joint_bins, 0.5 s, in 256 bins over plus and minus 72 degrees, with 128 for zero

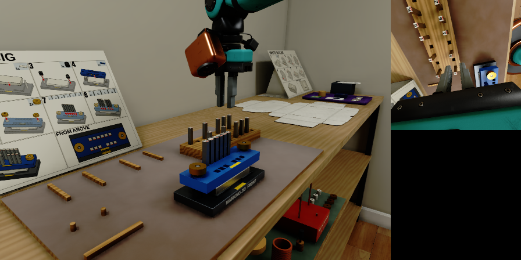R joints 26 3 93 0 84 -115, 626 -273 142, 0 0 -100, -100 1 0, 19. Camera 288 272 258, 60 -75 -28, -79 -62 -1

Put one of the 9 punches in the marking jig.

128 130 136 128 119 128 43
